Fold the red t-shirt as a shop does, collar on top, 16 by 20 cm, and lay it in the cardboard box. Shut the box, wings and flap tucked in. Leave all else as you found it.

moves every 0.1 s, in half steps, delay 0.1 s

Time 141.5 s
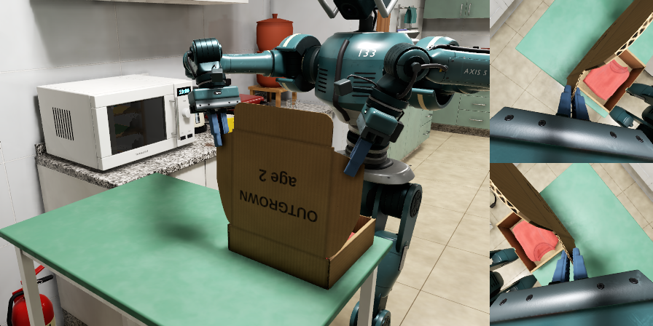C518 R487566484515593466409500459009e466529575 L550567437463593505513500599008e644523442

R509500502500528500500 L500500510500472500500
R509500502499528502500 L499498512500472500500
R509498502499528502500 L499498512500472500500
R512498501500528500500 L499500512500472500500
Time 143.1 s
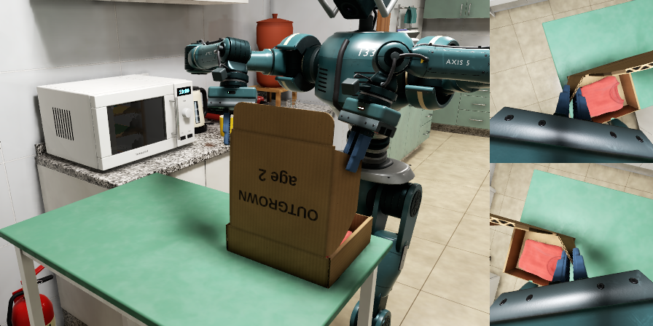C518 R492567486492593463402500521008e467525574 L550567443467593482452500588008e642521442

R511500499500528500500 L495500509500472500500
R511500499500528500500 L494500511500472500500
R511498496500526500500 L493500510498472499500
R511498496500526500500 L493500510498472499500
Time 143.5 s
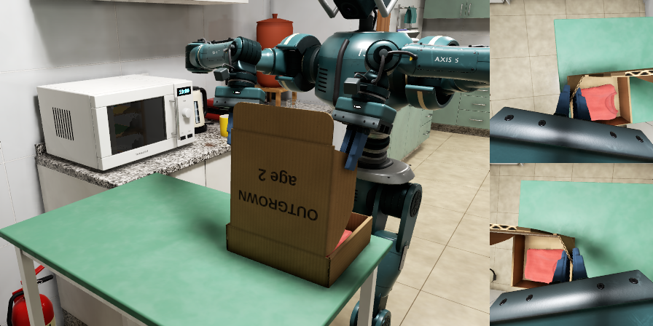C518 R494567485486593465408500538007e468524570 L549567444471593476437500577008e638519441

R511500496500528500500 L493500510500474500500
R511500496500528500500 L493500510500474500500e477486497
R511500496500526500500 L493498510500472500500
R509498495500526500500e514488473 L493498510500472500500
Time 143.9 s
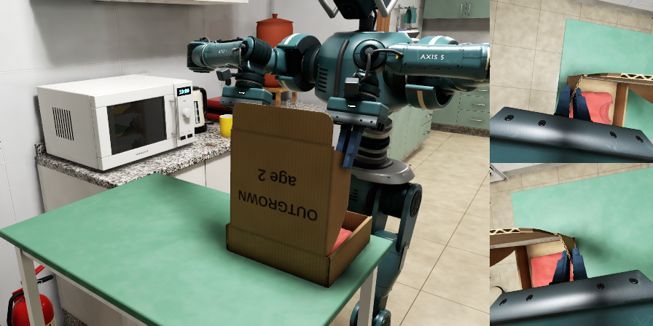C518 R496567485479593469418500557007e470523566 L548567446477593471422500563007e632517440

R509498495500528500500e515488471 L491500508500474500500
R510500493500528500500e515492471 L491500508500474500500
R510500493500526500500e514492475 L492500507500472500500
R509500495500524500500 L491500505500474500500
